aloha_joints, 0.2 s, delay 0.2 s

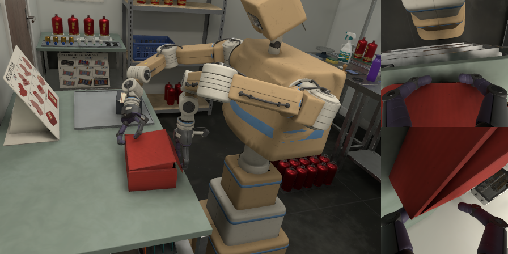R joints 77 36 -90 83 -30 21 21, 496 -60 81, 16 84 -52, -57 51 65, 50, tips 0 -34 130, 0 32 131. L joints 105 -8 -110 97 -67 8 102, 324 21 28, 3 0 -100, 5 100 0, 49, tips 0 34 131, 0 -31 131. Torso joints 457. Base. Camera 631 918 685, -30 -83 -47, -95 29 10
[1.835, -0.148, -1.918, 1.688, -1.177, 0.147, 1.780, 0.39, 0.000, 0.034, 0.131, 0.000, -0.031, 0.131, 1.349, 0.628, -1.564, 1.455, -0.517, 0.362, 0.368, 0.40, 0.000, -0.034, 0.130, 0.000, 0.032, 0.131, 0.457, 0.000, 0.000, 0.000]

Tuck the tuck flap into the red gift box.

[1.935, -0.129, -1.858, 1.629, -1.229, 0.256, 1.712, 0.38, 0.000, 0.033, 0.131, 0.000, -0.033, 0.131, 1.347, 0.630, -1.563, 1.463, -0.519, 0.359, 0.375, 0.37, 0.000, -0.032, 0.130, 0.000, 0.032, 0.131, 0.457, 0.000, 0.000, 0.000]
